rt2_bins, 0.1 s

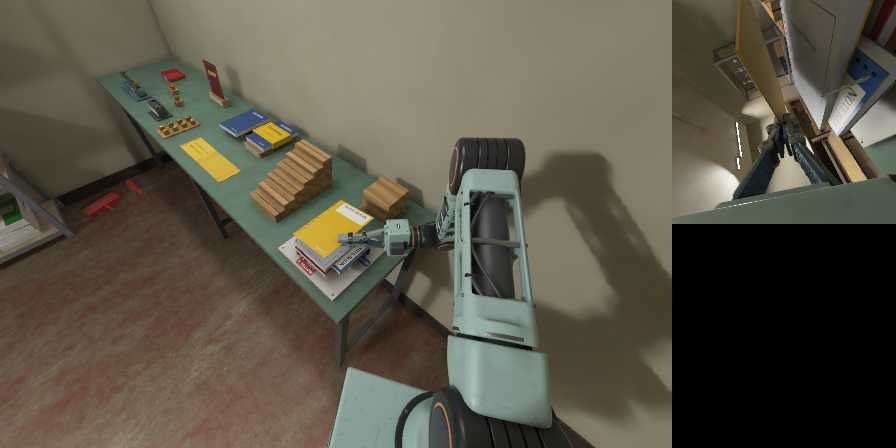R 439 259 143, -24 96 -11, -8 -13 -99, 1. Base. Head 16 50. Camera -6 156 759, 62 18 -77, 28 -96 0

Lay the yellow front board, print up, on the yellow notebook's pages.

0 130 130 125 128 128 128 255 128 128 128 128 128
